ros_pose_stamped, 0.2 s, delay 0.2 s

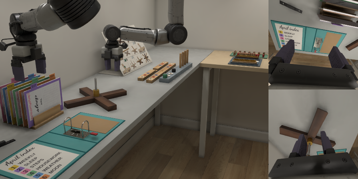R 289 -55 145, 1 0 -100, -100 -1 -1, 40. L 330 448 239, 0 0 -100, 0 -100 0, 94. Base. Camera -456 1215 518, 42 -85 -32, -90 -44 -2
right_pose: {position: {x: 0.2894, y: -0.0546, z: 0.1448}, orientation: {x: -0.710, y: 0.704, z: -0.003, w: 0.003}}
right_gripper: {position: 0.0397}
left_pose: {position: {x: 0.3301, y: 0.4478, z: 0.2394}, orientation: {x: 1.000, y: 0.000, z: 0.000, w: 0.001}}
left_gripper: {position: 0.0940}
base: {forward: 0.0000, left: 0.0000, turn_left: 0.000}

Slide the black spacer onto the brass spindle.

right_pose: {position: {x: 0.2524, y: -0.1551, z: 0.1367}, orientation: {x: -0.707, y: 0.707, z: -0.002, w: -0.001}}
left_pose: {position: {x: 0.3302, y: 0.4478, z: 0.2390}, orientation: {x: 1.000, y: 0.000, z: 0.000, w: 0.000}}
base: {forward: 0.0000, left: -0.0001, turn_left: 0.000}
